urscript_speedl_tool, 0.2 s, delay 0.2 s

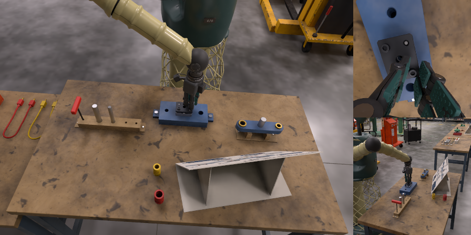R 107 795 704, 0 100 0, 52 1 85, 18. Camera 1744, 4 79 61, 100 -6 0

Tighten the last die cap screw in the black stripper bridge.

speedl(in_tool([0.000, 0.000, 0.000, 0.00, 0.00, 0.00]), a=5)
rq_move(254)
